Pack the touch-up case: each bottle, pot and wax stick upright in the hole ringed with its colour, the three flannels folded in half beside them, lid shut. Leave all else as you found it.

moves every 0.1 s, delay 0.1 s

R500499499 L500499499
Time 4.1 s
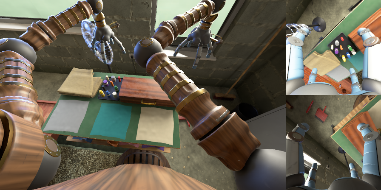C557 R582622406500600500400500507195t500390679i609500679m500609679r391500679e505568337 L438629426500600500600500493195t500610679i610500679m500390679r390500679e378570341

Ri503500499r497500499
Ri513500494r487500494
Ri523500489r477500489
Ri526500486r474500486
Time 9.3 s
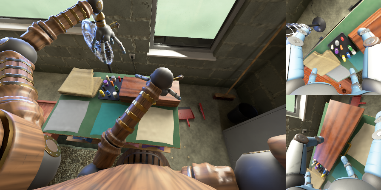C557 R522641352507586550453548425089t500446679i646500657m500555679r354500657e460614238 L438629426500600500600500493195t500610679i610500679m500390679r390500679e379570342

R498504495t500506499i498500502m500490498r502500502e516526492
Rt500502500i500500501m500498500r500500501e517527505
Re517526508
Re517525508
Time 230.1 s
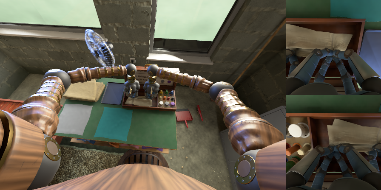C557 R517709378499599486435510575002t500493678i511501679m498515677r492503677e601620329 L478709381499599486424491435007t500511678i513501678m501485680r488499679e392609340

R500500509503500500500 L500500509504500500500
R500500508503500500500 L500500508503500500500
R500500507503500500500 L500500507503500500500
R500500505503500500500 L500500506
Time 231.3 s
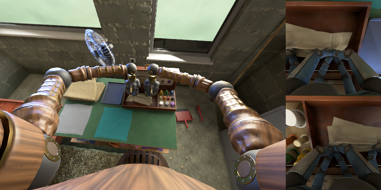C557 R517710384499600493435505576002t500493678i511501679m498515677r492503677e600619329 L478710387499600493424495435007t500511678i513501678m501485680r488499679e393607341

R500501497501500499500t500495500i501499500m502498501r496497501 L497501496502499500500t500503500i501499500m499501499r498501499
R499501496502500499500t500489501i508499500m502504502r490498501 L497502496t500507500i506499501m498497499r494501499
R499501496t500495500i504500500m502501501r495499501e501499500 L497502497501500500500t500505500i504499501m498499499r496501499
R499501497501500500500t500492500i510500500m501507501r491499501e501498501 L497502497t500509501i509499501m498494499r491501500
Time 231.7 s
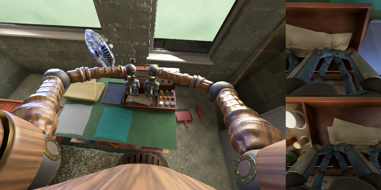C557 R517710383500600495435504576008t500487679i514500679m500515679r488501678e601620328 L478710386500600496425497434011t500515678i514501678m501484679r485499679e391608340

R499501497t500498500i503500501m501504501r497500501 L498502496501500500500t500503500m499496499r493501500
R499501496501500500500t500493500i507500500m501510500r492500500 L498502496t500506500i511500500m500491499r489501500
R499500496t500497500i503500500m501506500r497500500 L498501496501500500500t500502500m500495500
R499499496501500500500t500493500i509500500m501511499r492500500 L498500496502500500500t500505500i511500500m501494501r490501500
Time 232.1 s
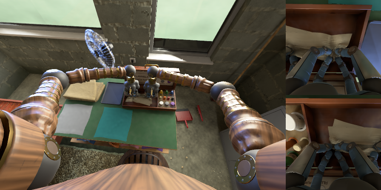C557 R517711382500600497435502576021t500480679i520500679m500521679r481500679e602619328 L477711385500600497425498434023t500522679i522500678m499479678r477500678e390608339

R499500497t500497500i506500501m500506500r497500500 L498500497t500504500i505500501r496500501
R499500497501500500500t500493500i512500501m500510500r493500500 L498500497t500506500m501495501r498500501
R500499497502500500500t500497500i508500501m500503500r496500500 L498500497501500499500m500495501
R500499496t500493500i512500500m500504500r492500500 L498499497t500506500i502500500m500493500r498499500
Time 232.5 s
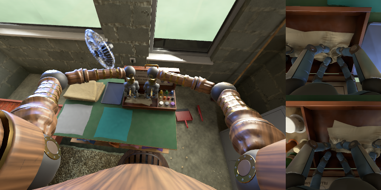C557 R517711381500600498435501576036t500474679i526500678m500530679r475500679e603620327 L477711384500600499425499434034t500527679i530500679m500473678r470501679e389608338

R499499496501500499500i510500500m500501500 L498499497501500500500t500504500i503500500m500493500
R499498498m499500500r496500500 L498498498r498500500
R499495499i504500501 L499495499m500499500
R499491499i498500501 L499491499e500493503
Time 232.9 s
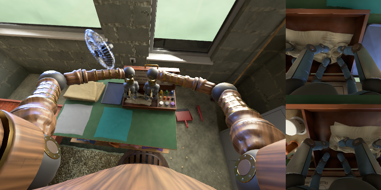C557 R517711380500600500435500576046t500467679i538500678m500533679r468500679e604620327 L476711384500600500425500434047t500533679i532500679m500466678r468500679e388608338

R499487499i495500500 L499487499
R499483500i494500500 L499483499
R499480500 L499480499
R500478499 L500478499
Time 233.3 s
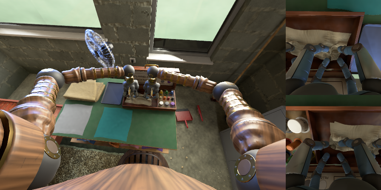C557 R517706381500600500435500576046t500467679i535500679m500533679r467500679e605618328 L476705384500600500425500434046t500533679i533500679m500467678r468500679e386605338

R500477499e504489505 L499478499
R499479499e503489505 L499479499e498488504
R499483499e501492504 L499482499
R499488499e501495502 L499488499
